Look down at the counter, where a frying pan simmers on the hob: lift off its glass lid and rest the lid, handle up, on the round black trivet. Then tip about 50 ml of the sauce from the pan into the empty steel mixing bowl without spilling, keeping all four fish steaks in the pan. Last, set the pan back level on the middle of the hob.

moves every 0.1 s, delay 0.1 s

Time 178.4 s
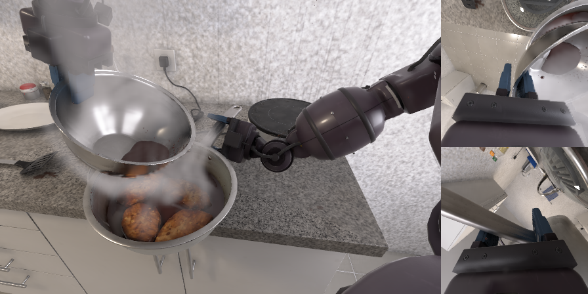C536 R490575373410493544469581450062e599526342 L442539336473596505593527477015e407486260

L500502499498500490500
L500502498498500490500
L501503499498500491500
L502503499497500491500
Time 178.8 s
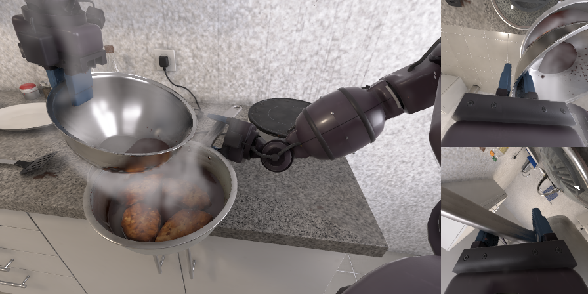C536 R490575373410493544469581450062e599526342 L442540336486599502596514476015e403490260

L502504499497500491500
L502503498498500491500
L502503498498500492500
L503502498498500492500
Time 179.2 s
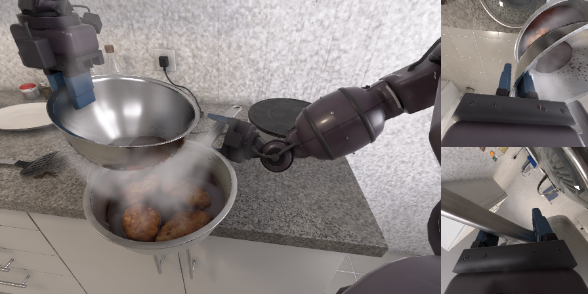C536 R490575373410493544469581450062e599526342 L443542336498600498597501476015e401494260

L504503499498500492500e497505500
L504503498498500492500e496506499
L504503498498500492500
L504503498498500492500
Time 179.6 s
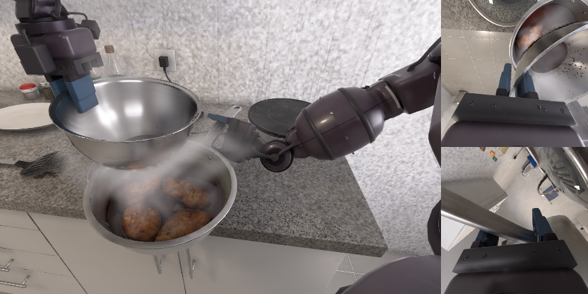C536 R490576374410493544469581450062e599526342 L444544336508600496597491476015e399497260

L503504498498500493500
L503503498498500493500
L503502498499500494500
L503501499499500496500
